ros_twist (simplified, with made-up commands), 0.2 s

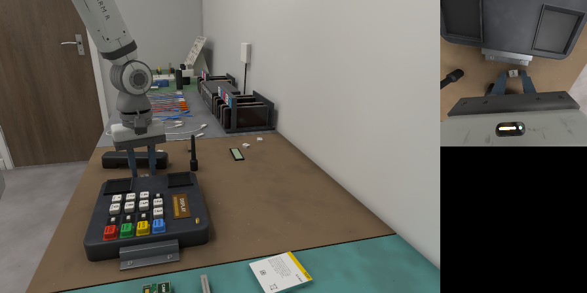R 456 101 18, 0 0 -100, -100 -1 0, 32. Base. Camera 370 -506 339, 39 83 -40, 90 -43 0

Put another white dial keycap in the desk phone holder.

twist: {linear: {x: 0.001, y: 0.000, z: -0.002}, angular: {x: 0.02, y: 0.00, z: 0.00}}
gripper: {position: 0.032}
cmd_vel: {linear: {x: 0.000, y: 0.000}, angular: {z: 0.00}}
